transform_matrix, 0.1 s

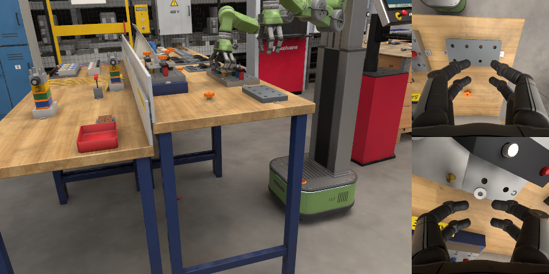R 633 106 947, 18 7 -98, -39 92 -1, 36, tips 18 -26 131, 18 26 130, -18 26 130, -18 -26 130. L 529 414 1070, 0 0 -100, 0 100 0, 36, tips 18 26 147, 18 -26 147, -18 -26 147, -18 26 147. Base. Camera 1121 1596 1225, -24 -90 -37, -96 27 -4
right matrix: -0.906 -0.385 0.178 0.633 -0.379 0.923 0.068 0.106 -0.191 -0.006 -0.982 0.947; gripper: 0.036; thumb: 0.018 -0.026 0.131; index: 0.018 0.026 0.130; middle: -0.018 0.026 0.130; ring: -0.018 -0.026 0.130
left matrix: -1.000 -0.004 -0.005 0.529 -0.004 1.000 0.000 0.414 0.005 0.000 -1.000 1.070; gripper: 0.036; thumb: 0.018 0.026 0.147; index: 0.018 -0.026 0.147; middle: -0.018 -0.026 0.147; ring: -0.018 0.026 0.147
base: 0.000 0.000 0.000

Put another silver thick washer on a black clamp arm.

right matrix: -0.904 -0.384 0.188 0.634 -0.377 0.923 0.072 0.105 -0.201 -0.006 -0.980 0.941
left index: 0.018 -0.027 0.147
